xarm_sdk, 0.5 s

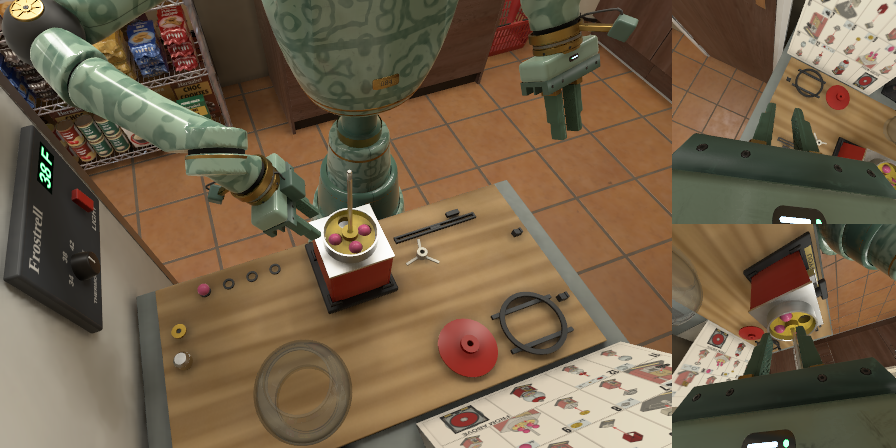R 416 -252 230, 12 49 -86, -97 25 0, 34. L 452 167 321, 55 13 -82, 22 -97 0, 24. Base. Camera 787 -321 792, -53 16 -84, 34 94 -4
right.set_servo_cartesian([415.7, -252.3, 230.3, 179.9, 30.1, -104.3])
right.set_gripper_position(259)
left.set_servo_cartesian([451.9, 167.3, 320.7, -179.7, -34.5, 12.8])
left.set_gripper_position(184)
base.move(0.0, 0.0, 0.0)

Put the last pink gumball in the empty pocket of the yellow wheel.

right.set_servo_cartesian([401.5, -293.0, 185.3, 179.8, 30.0, -142.3])
right.set_gripper_position(290)
left.set_servo_cartesian([451.9, 167.3, 320.6, -179.7, -34.5, 12.8])
